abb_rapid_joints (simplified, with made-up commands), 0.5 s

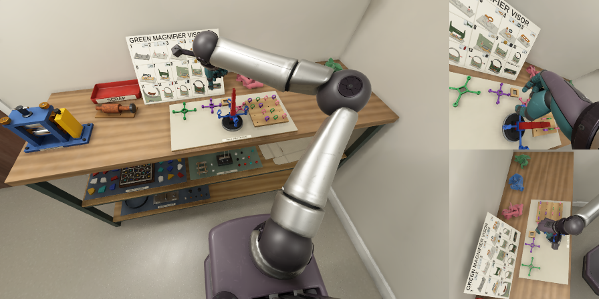R joints 32 54 88 84 -93 77 75, 648 105 202, 8 1 -100, 95 -31 7, 21, tips 15 22 124, 15 72 126, 6 44 74, -10 40 66, -21 39 60. Torso joints 627. Base. Camera 14 144 642, 57 -8 -82, -13 -99 0
MoveAbsJ [32.2,53.9,87.9,83.9,-92.7,76.7,74.5], v10, fine, tool0;
g_MoveTo 21.0;
Set_thumb [15.1,21.7,124.2];
Set_index [15.1,71.7,125.6];
Set_middle [6.2,43.8,74.5];
Set_ring [-9.8,40.0,66.0];
Set_little [-21.1,38.7,59.9];
Set_torso [626.9];
Set_base [0.0,0.0,0.0];

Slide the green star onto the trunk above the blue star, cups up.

MoveAbsJ [16.7,62.1,78.2,79.8,-102.8,75.4,107.5], v300, fine, tool0;
g_MoveTo 21.2;
Set_thumb [15.3,21.7,125.0];
Set_index [14.9,71.9,125.5];
Set_middle [6.0,44.0,74.1];
Set_ring [-9.9,40.1,65.2];
Set_little [-20.8,38.7,60.0];
Set_base [-0.1,0.0,0.0];
